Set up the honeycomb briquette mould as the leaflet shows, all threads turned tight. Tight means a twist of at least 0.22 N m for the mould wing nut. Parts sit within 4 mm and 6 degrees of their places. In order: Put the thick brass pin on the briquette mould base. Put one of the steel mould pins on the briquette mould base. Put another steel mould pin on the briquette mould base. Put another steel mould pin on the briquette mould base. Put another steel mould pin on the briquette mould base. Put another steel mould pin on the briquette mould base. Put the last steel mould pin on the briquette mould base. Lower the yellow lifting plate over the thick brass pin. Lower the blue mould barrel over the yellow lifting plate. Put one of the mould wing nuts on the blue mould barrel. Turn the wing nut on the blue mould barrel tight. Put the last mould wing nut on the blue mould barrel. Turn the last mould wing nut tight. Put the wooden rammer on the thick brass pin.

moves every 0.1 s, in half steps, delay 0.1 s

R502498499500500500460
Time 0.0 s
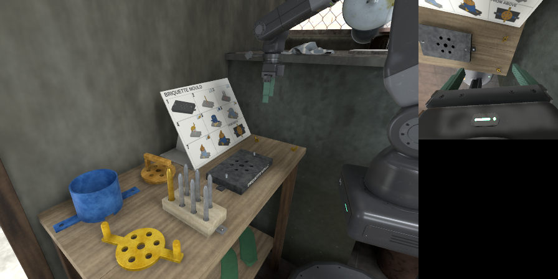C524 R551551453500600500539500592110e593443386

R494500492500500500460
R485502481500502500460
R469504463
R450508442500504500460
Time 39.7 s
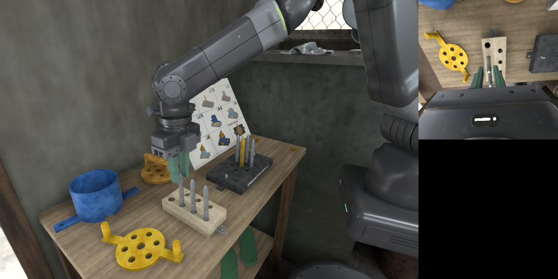C524 R477579358500600500561500579022e549462352

hold
hold
hold
R503498500
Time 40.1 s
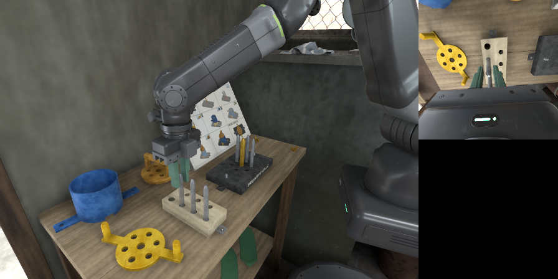C524 R477581358500600500561500579022e548463352

hold
hold
R504498502
hold
hold
R501498502500500500478
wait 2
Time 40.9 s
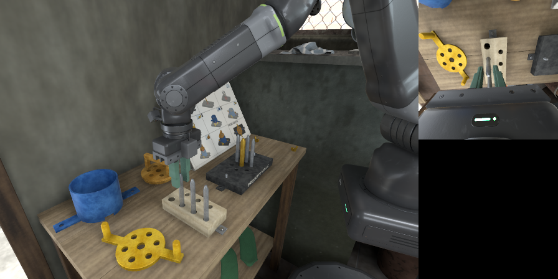C524 R477581358500600500561500579022e548463352

R503498500
hold
R503486500
R503472500
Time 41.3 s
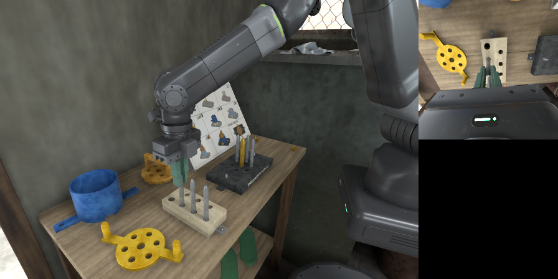C524 R477581358500600500561500579011e548463352

R504446502
R505422506
R518424526
R536446550
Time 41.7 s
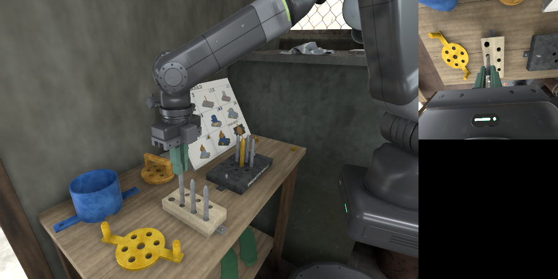C524 R478570359500600500561500579011e554459353

R550470570
R559486583
R564494589
R566494591
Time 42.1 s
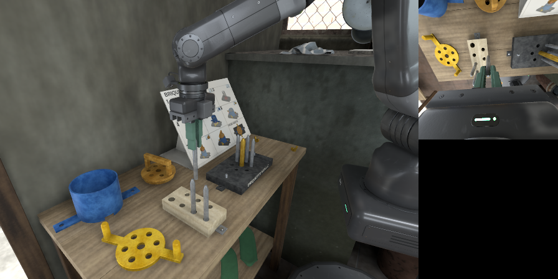C524 R487563373500600500561500579011e563452360

R566494591
R564494589
R564496589
R563496588
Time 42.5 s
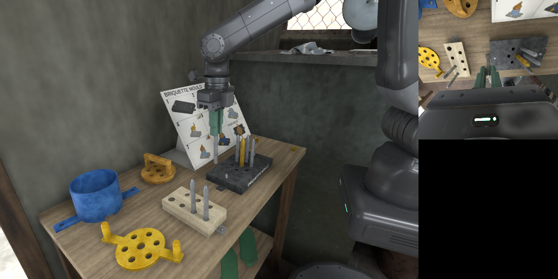C524 R502562393500600500561500579011e572448368

R555508577
R542524561
R528542536
R512552516
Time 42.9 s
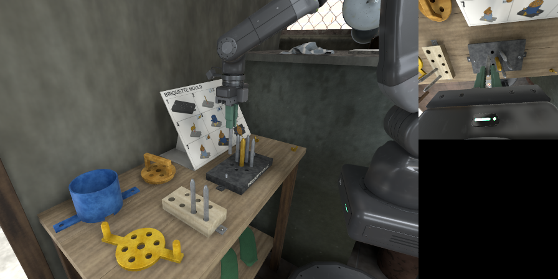C524 R513565410500600500561500579011e575447374

R505546504
R503528500
R502512499
R502502499
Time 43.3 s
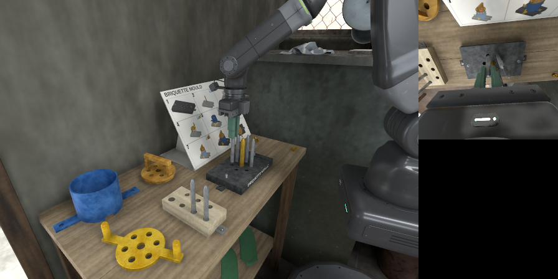C524 R515574413500600500561500579011e570450377

hold
R502498499
hold
hold
hold
R502498499
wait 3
R502500499
R502504499
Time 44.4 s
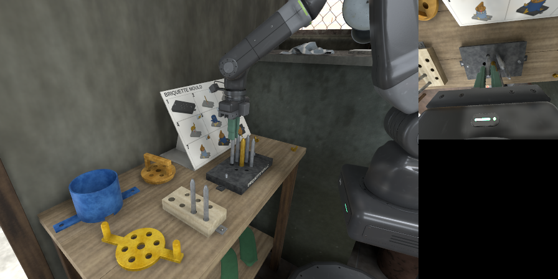C524 R515575412500600500561500579011e570450377

R502506499
R502508499
R502510499
R502510499
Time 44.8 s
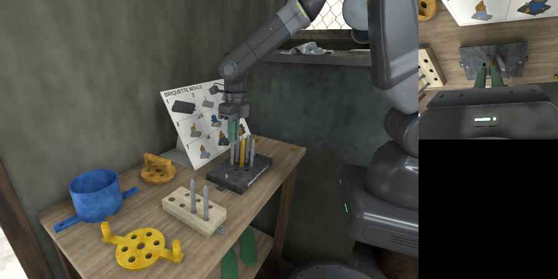C524 R515577412500600500561500579011e569451378

R503508500
R503508500
R502510499
R502510499
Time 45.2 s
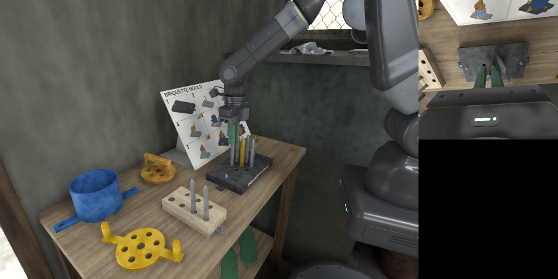C524 R515579412500600500561500579011e567452378

R502508499
R502506499
R502504499
hold
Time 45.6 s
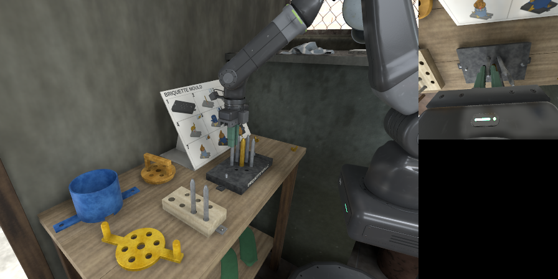C524 R515581412500600500561500579011e565453379

hold
R503500500500500500511
hold
hold
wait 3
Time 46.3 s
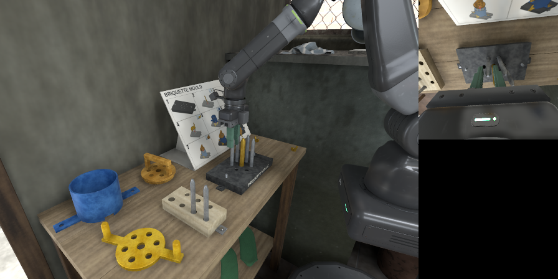C524 R515582412500600500561500579022e565453379

R502492499
R502480499
R502460499
R500434497
R496422488
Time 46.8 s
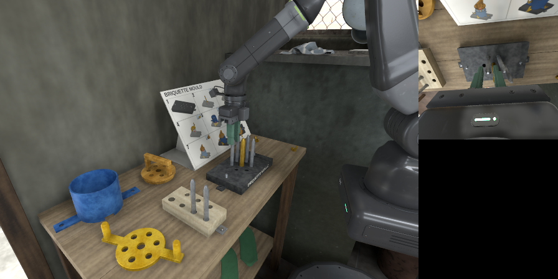C524 R515577412500600500561500579022e568451378

R487432467
R474454444
R463480423
R456498410
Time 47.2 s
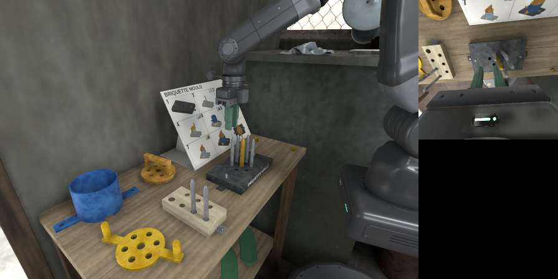C524 R512563405500600500561500579022e576447372

R455506406
R456506405
R456506405
R456506408
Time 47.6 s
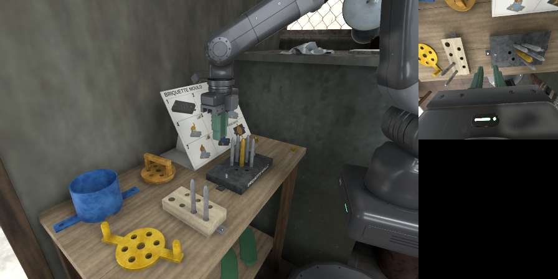C524 R501564385500600501561499579022e571448364

R456506408
R457506409
R459508415
R468518429
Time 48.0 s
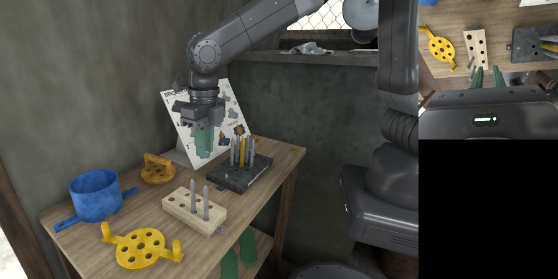C524 R491565364500600501561499579022e565451356

R478538452
R489552473
R497554490
R502548499
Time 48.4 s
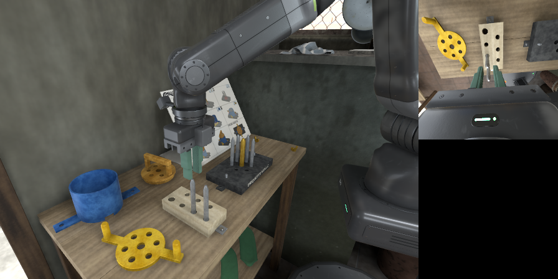C524 R485573352500600501561499579022e557457350

R501532502
R503518500
hold
hold
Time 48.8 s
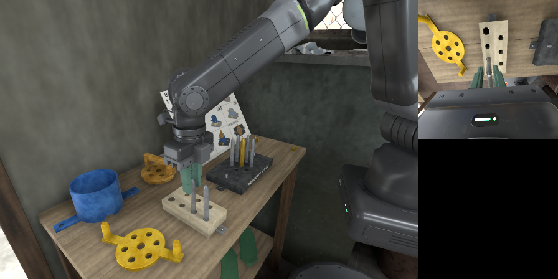C524 R485581352500600500561500579022e553460349

hold
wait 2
R502498503
hold
R502498503
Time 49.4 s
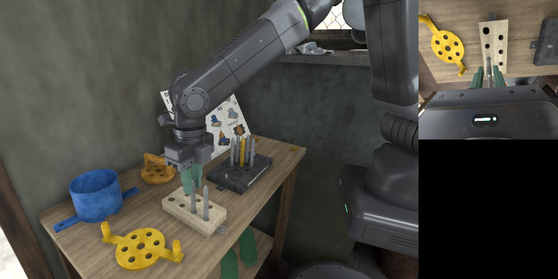C524 R485581352500600500561500579022e553460349

hold
hold
R503498500500500500478
hold
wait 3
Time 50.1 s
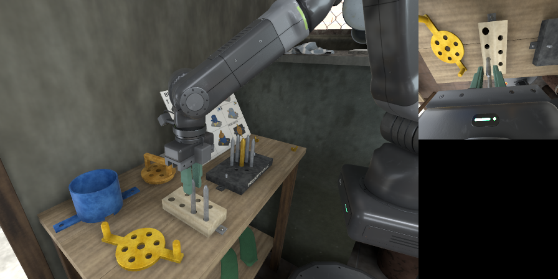C524 R485581352500600500561500579014e553460349

hold
hold
R503486500
R503468500
R505442504
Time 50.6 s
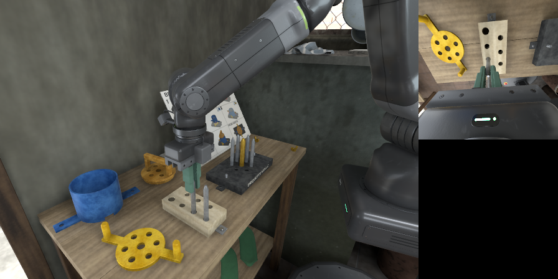C524 R485581352500600500561500579011e554459349

R509420508
R522426526
R540448548
R557472570
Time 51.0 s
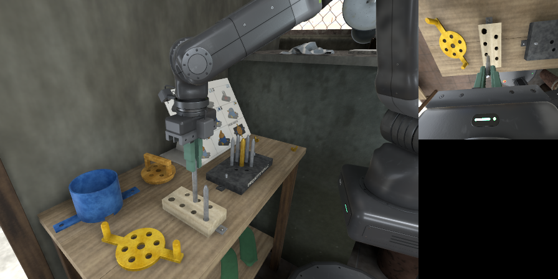C524 R487566355500600500561500579011e562453352

R567488582
R569494586
R571494584
R571494584
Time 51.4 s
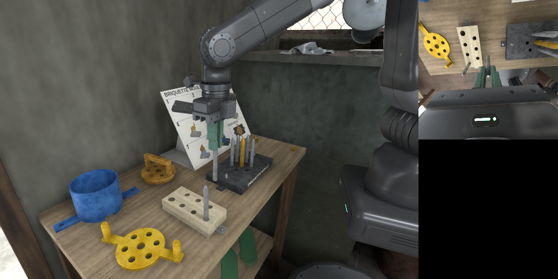C524 R501563372500600500561500579011e573447359

R572496586
R569496586
R567496582
R560510570
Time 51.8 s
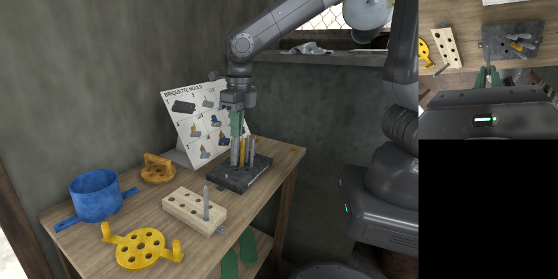C524 R516562391500600500561500579011e583444366

R547528557
R527544535
R511552514
R504544502
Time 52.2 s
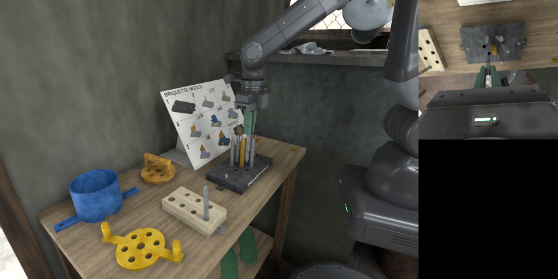C524 R526568403500600500561500579011e583444371

R503528500
R502512499
hold
hold
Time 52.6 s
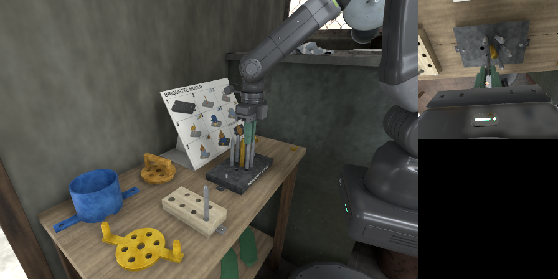C524 R527575404500600500561500579011e578446372

hold
hold
hold
R500498500
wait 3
R502500499
R502502499
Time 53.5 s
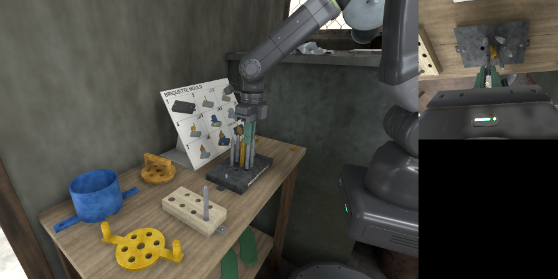C524 R526575403500600500561500579011e578446372

R500506500
R500508500
R502510499
R502510499
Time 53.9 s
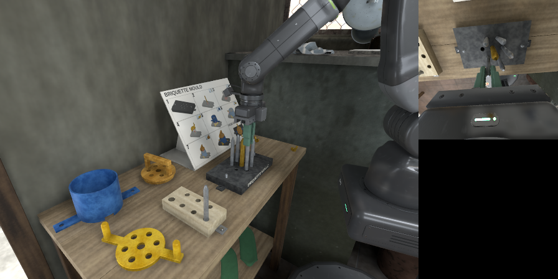C524 R526577403500600500561500579011e577446373

R502510499
R503510500
R503508500
R502508499
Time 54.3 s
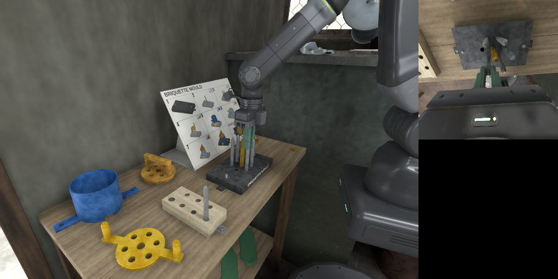C524 R526579403500600500561500579011e575447373

R502510499
R502510499
R503506500
hold
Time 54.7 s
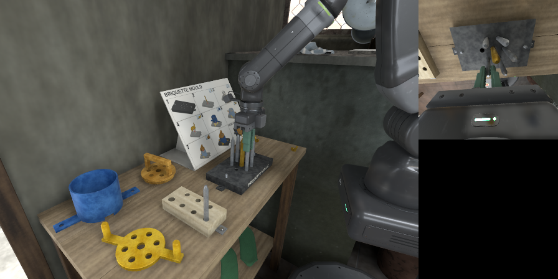C524 R526581403500600500561500579011e573448374

hold
R502500499500500500511
hold
hold
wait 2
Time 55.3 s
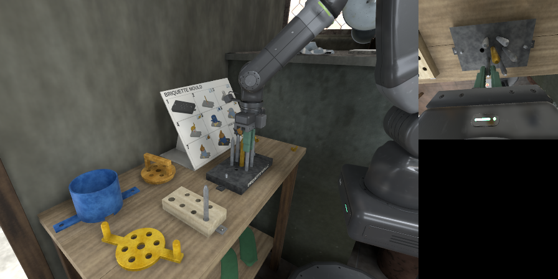C524 R526581403500600500561500579016e573448374

hold
hold
R501490502
R501474502
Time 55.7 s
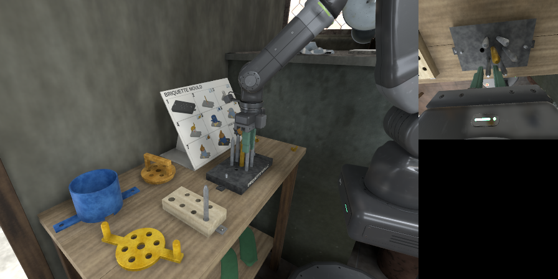C524 R526581403500600500561500579022e572448374

R502450499
R499426496
R491424482
R479440460
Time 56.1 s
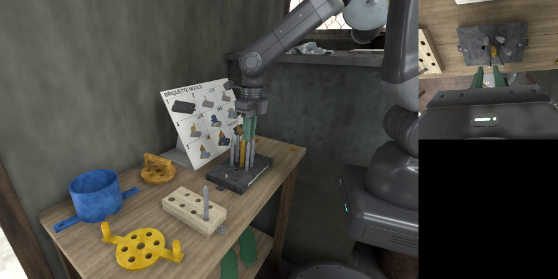C524 R526569403500600500561500579022e581445372

R467466437
R456490420
R448502411
R447506409
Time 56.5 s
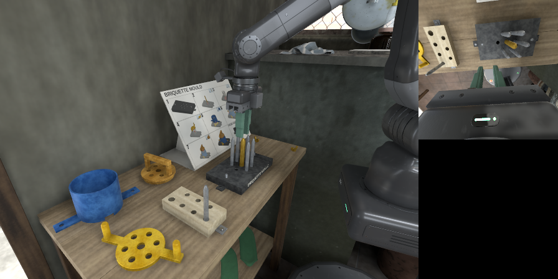C524 R517563388500600500561499579022e584443366

R450506410
R450506410
R448506411
R448506411
